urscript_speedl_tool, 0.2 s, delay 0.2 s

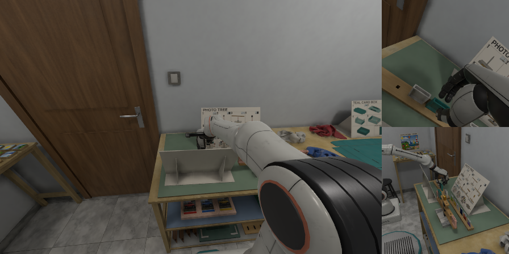R 66 540 586, 0 100 -1, -9 1 100, 24, tips 21 43 177, 33 89 179, 9 89 178, -14 57 94, -31 56 84. Base. Camera 635, 0 53 85, 100 0 0

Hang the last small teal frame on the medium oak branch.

speedl(in_tool([0.000, 0.000, 0.000, 0.00, 0.00, 0.00]), a=5)
rq_move(248)
set_thumb([0.000, 0.013, 0.000])
set_index([0.000, -0.019, 0.000])
set_middle([0.000, -0.023, 0.004])
set_ring([0.000, 0.000, 0.000])
set_little([0.000, 0.000, 0.000])
set_base([0.000, 0.000, 0.00])
